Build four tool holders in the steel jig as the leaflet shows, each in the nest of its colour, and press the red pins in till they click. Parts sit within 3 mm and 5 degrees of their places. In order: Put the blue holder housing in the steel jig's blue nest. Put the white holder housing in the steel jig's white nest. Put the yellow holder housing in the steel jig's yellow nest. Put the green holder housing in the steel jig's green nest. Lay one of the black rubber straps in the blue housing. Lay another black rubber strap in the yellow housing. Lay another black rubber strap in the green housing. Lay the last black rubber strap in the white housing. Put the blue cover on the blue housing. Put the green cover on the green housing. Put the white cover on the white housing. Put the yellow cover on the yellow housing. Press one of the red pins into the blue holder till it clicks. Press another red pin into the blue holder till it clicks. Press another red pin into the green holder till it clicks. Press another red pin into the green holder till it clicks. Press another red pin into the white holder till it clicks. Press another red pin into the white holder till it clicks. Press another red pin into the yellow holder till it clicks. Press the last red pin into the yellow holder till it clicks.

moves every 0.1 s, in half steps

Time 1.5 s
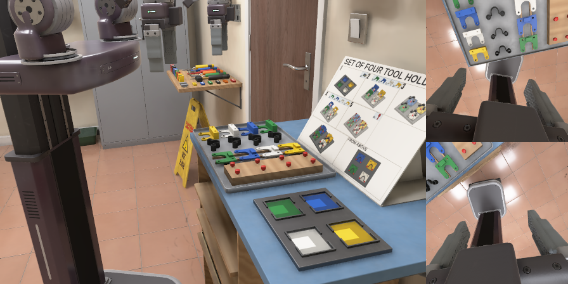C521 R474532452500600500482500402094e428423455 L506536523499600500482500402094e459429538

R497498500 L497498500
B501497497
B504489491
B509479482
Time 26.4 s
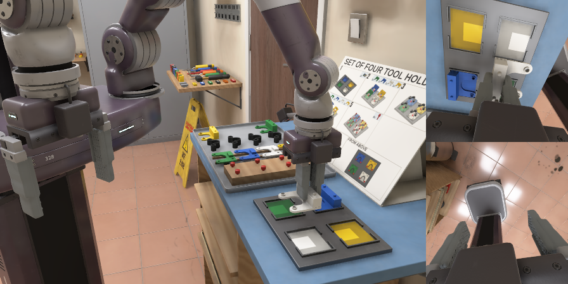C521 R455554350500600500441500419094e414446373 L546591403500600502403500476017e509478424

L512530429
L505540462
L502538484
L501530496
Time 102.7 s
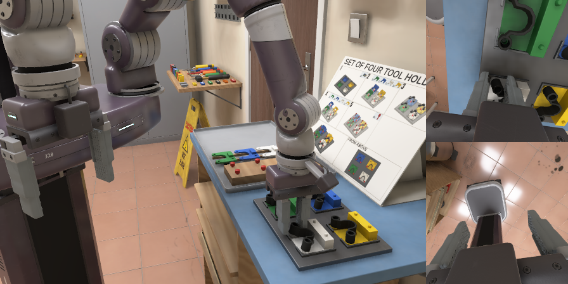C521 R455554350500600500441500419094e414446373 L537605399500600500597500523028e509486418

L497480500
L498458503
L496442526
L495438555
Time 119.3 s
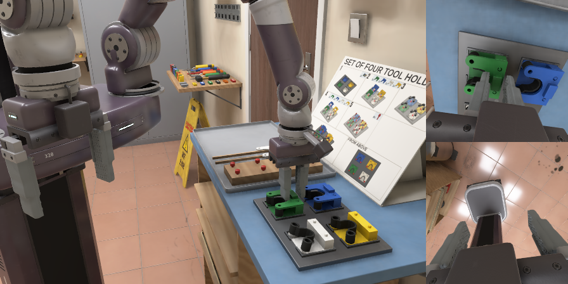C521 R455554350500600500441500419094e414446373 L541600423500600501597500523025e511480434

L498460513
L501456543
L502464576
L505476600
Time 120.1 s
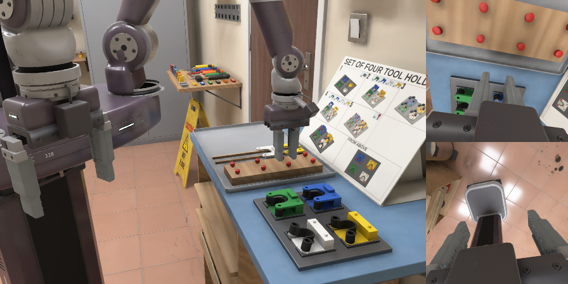C521 R455554351500600500441500419094e415446373 L542591454500600499597500523025e509471455

L503500616
L504500617
L503500616
L504504614
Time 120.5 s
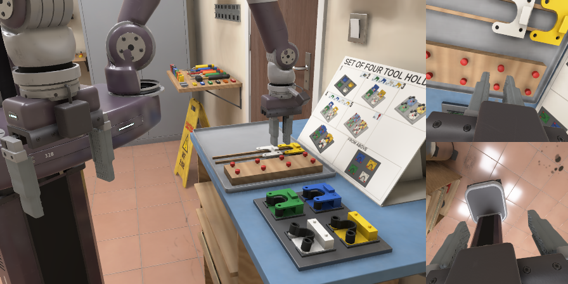C521 R455554351500600500441500419094e414446373 L543591478500600499597501524025e510473470

L504508611
L502518593503500500500
L501524570
L500528542
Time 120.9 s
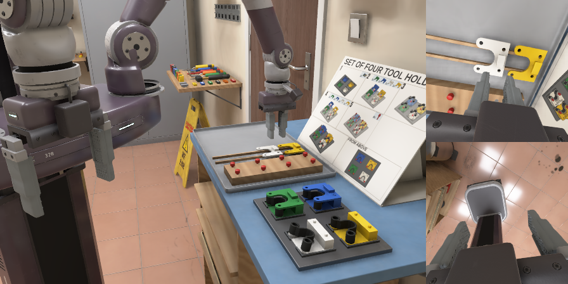C521 R455554351500600500441500419094e414446373 L543595498500600499597501524025e510478482

L499528519
L499518504
hold
L498498499501500498500
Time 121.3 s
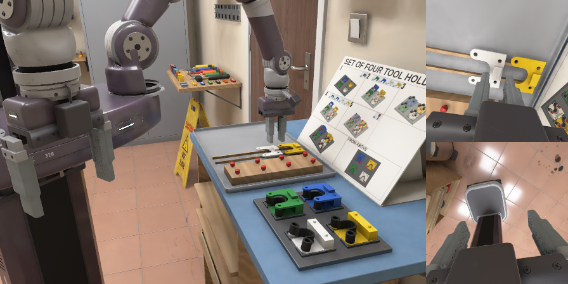C521 R455554351500600500441500419094e414446373 L543599500500600500597500524025e512481484

hold
hold
hold
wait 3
L497496498
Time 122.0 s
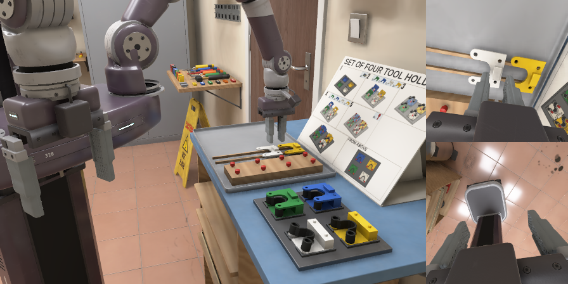C521 R455554351500600500441500419094e414446373 L543599500500600500597500524025e512481484

hold
hold
hold
L499510502
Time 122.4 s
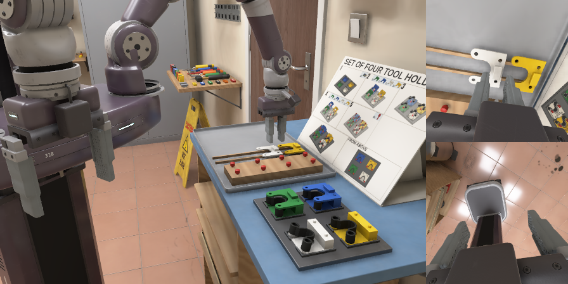C521 R455554351500600500441500419094e414446373 L543599500500600500597500524025e512481484

L499520502
L497524500
L498522499
L498516499
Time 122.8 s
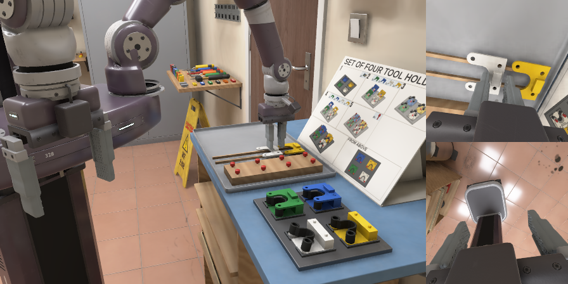C521 R455554351500600500441500419094e414446373 L543604500500600500597500524025e513485485

L497512498
hold
hold
L497498500500500500475
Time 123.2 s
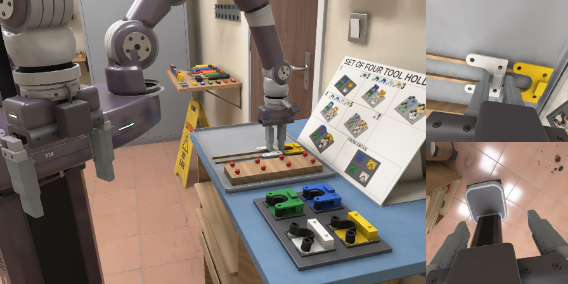C521 R455554351500600500441500419094e415446373 L543605500500600500597500524022e514486485

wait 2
L498498499
L498496499
L498478499
L498456496
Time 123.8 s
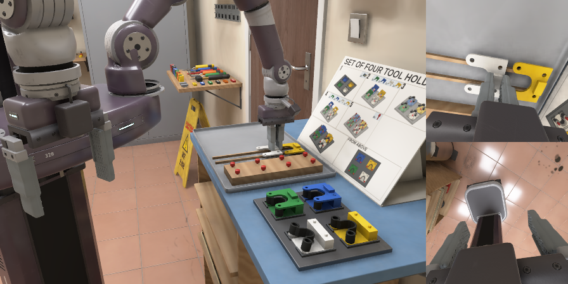C521 R455554351500600500441500419094e415446373 L543604500500600500597500524013e513485485

L498440476
L499434450
L500450421
L501470400
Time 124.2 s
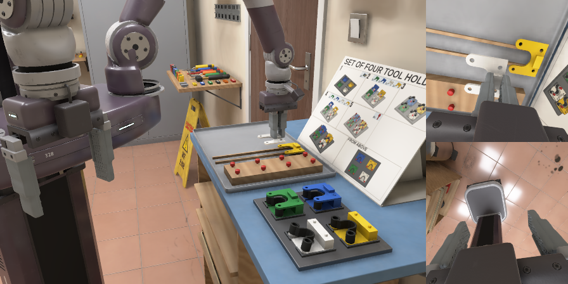C521 R455554351500600500441500419094e415446373 L544592491500600501597500524013e510475477

L502486388
L502496385
L500500384
L500498384
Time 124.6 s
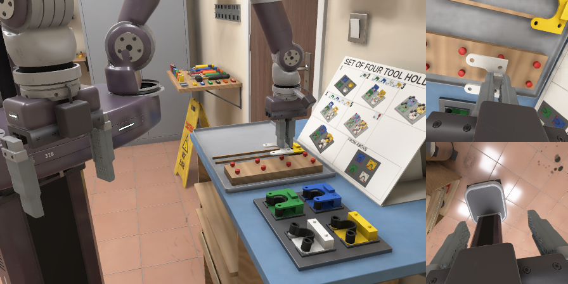C521 R455554351500600500441500419094e415446373 L545591467500600501597500524013e511473463

L500498384
L502498385
L500498387497502500500
L500498387
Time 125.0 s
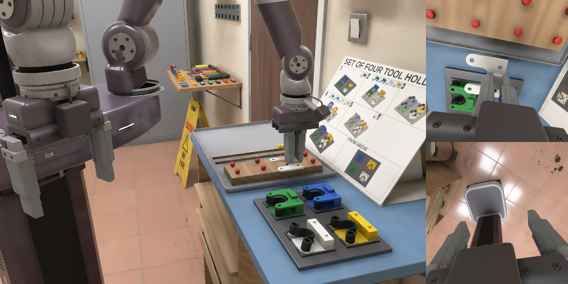C521 R455554350500600500441500419094e414446373 L546590444500600501597500523013e511473448

L502500385
L502500385
L500500384
L499498386
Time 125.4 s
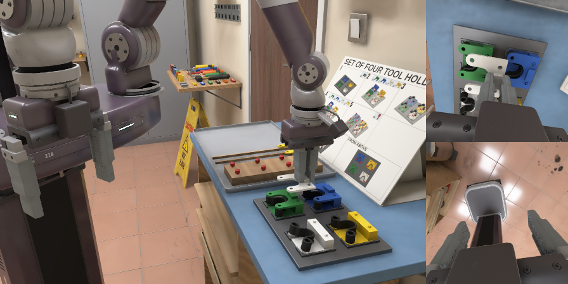C521 R455554350500600500441500419094e414446373 L547591420500600501597500523013e510476434

L500500387
L501506392
L501512410
L499518433
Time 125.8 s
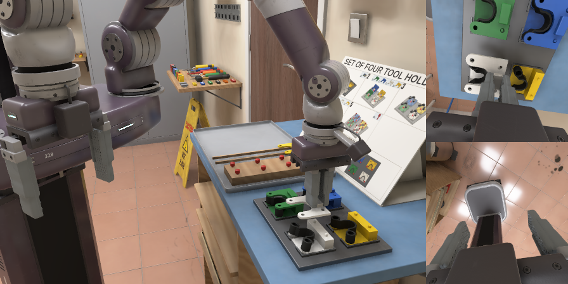C521 R455554350500600500441500419094e414446373 L548592398500600501597500523013e509482422

L498522462
L499524484
L500518497
L499508502498500499500
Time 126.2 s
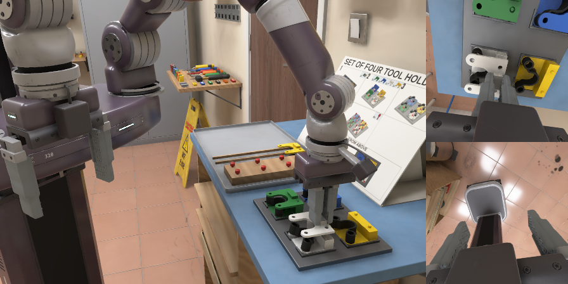C521 R455554350500600500441500419094e414446373 L548596393500600501597500523013e510487419

L499502502
hold
hold
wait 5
L498498503
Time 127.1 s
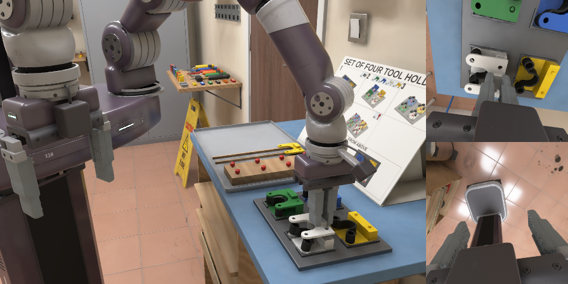C521 R455554350500600500441500419094e414446373 L548597393500600500597500523013e510487419

hold
L499498502
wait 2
L500500500
L500504500
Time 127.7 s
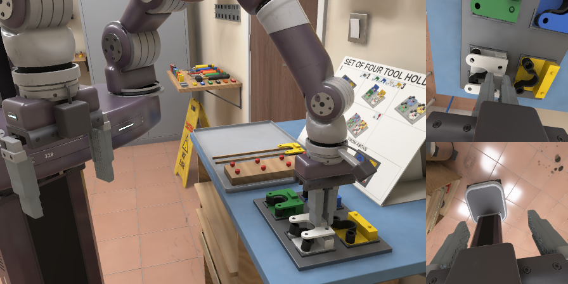C521 R455554350500600500441500419094e414446373 L548598393500600500597500523013e510487419

L497508500
L497510500
L499512502
L500512500
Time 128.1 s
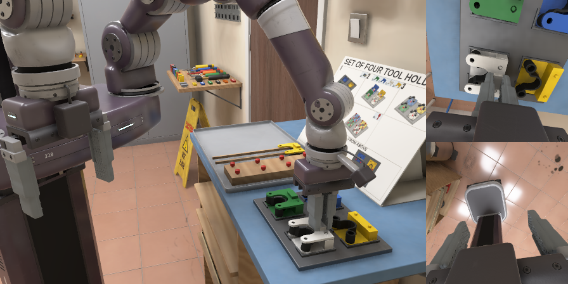C521 R455554350500600500441500419094e414446373 L548600393499600500597501523013e511489418

hold
hold
hold
L499502502
L499500502498500499512
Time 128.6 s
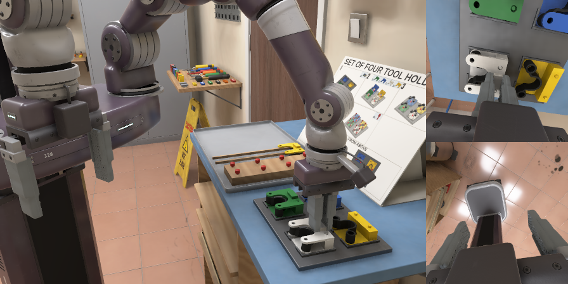C521 R455554350500600500441500419094e415446373 L548600393500600500597500523013e511489418

hold
hold
hold
L499494502
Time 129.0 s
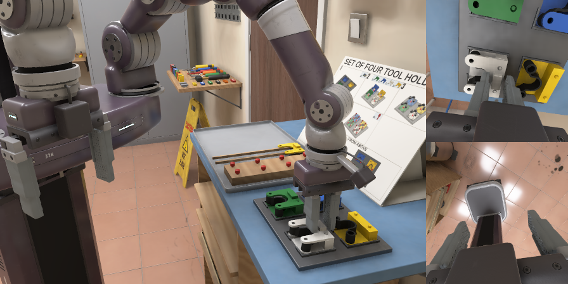C521 R455554350500600500441500419094e414446373 L548600393500600500597500523025e511489418

L499478504500502500500
L499462512500504500500
L504458542500512500500
L510464579500524500500
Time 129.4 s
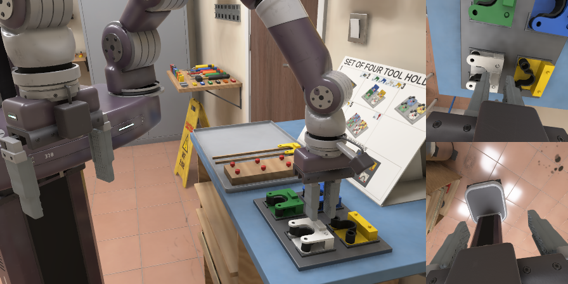C521 R455554350500600500441500419094e414446373 L549594397500600500598500519025e510484421

L513476608502534501500
L515488622502542501511
L515494629503550500500
L513498628503554500500
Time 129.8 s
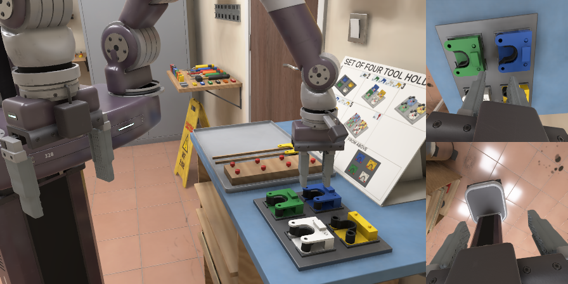C521 R455554351500600500441500419094e414446373 L551591421500600499599500489036e512478436

L513498628503556500500
L515498629503558500500
L514500631503562500500
L515500632503562500500
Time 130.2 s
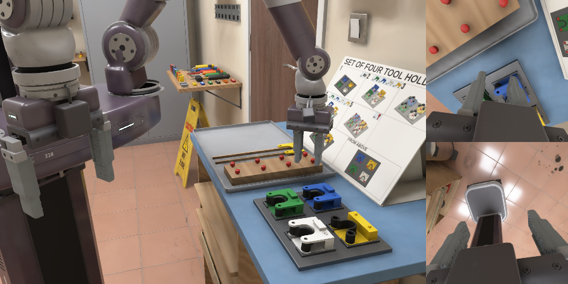C521 R455554350500600500441500419094e414446373 L554591448500600499586500449036e514476452

L515498629503560500500
L515498629503560500500
L514500631503558500500
L515500629503554500500
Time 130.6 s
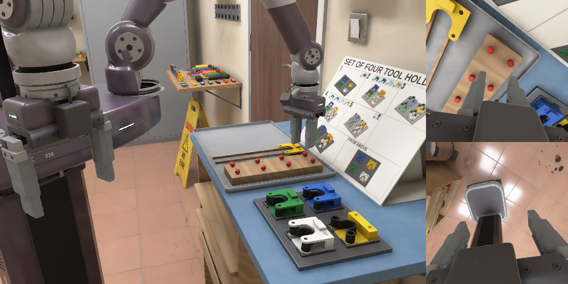C521 R455554351500600500441500419094e415446373 L557591475500600499556499417036e516478468

L513504625503548500500
L512508620503540500500
L510518599503530500500
L507526569503520500500
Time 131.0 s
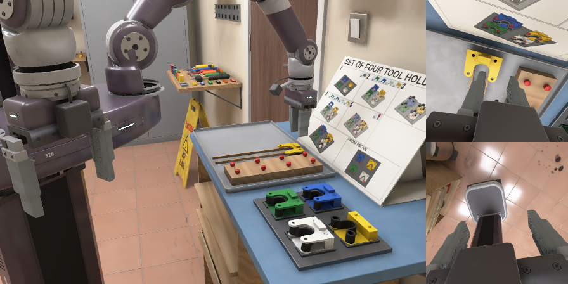C521 R455554351500600500441500419094e414446373 L560593499499600499530499405036e517484482

L502528538503512500500
L501526516501506498500
L499516504501502498500
hold
